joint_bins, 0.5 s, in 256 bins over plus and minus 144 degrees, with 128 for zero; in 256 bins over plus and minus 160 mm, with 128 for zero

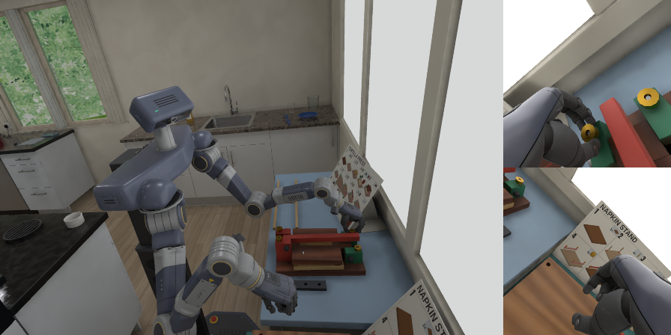R joints 73 45 -41 115 55 -105 -6, 414 -359 242, 0 0 -100, 99 17 0, 18, tips 15 24 125, 16 69 125, 7 44 74, -10 40 66, -22 39 59. L joints -10 46 0 60 -9 -70 14, 672 118 96, -1 0 -100, -100 -6 1, 18, tips 17 -32 124, 23 -65 125, 6 -65 125, -10 -40 62, -21 -40 56. Torso joints 659. Base. Camera 487 -846 887, -18 88 -43, 98 13 -13

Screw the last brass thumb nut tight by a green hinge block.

128 128 128 128 128 128 128 47 128 128 128 128 128 128 128 128 128 128 128 128 128 128 128 135 132 128 121 152 126 89 53 129 134 130 129 124 129 128 123 129 128 128 128 128 128 129 128 128 128 128
